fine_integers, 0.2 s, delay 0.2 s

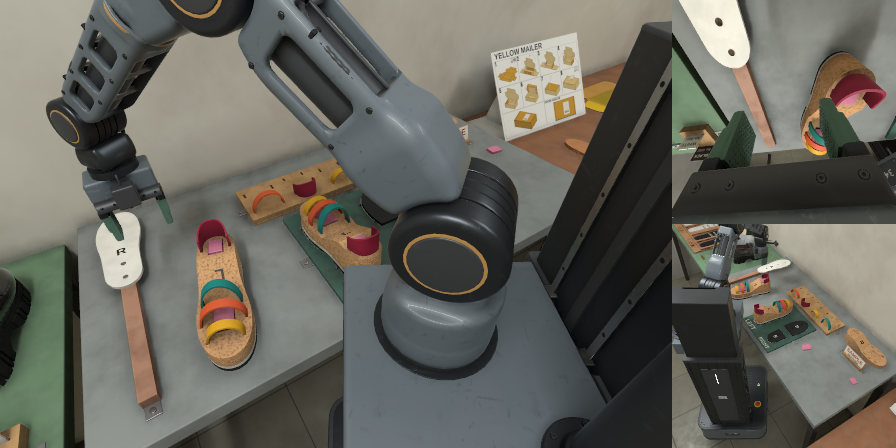R 529 -191 164, -1 3 -100, -85 -53 0, 70. Base. Camera 164 278 555, 5 -75 -66, -100 -2 -5
52857,-19115,16444,-27272,15197,399,6992,0,0,0

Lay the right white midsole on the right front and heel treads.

56001,-20111,13739,-27282,15282,337,8892,29,0,-3
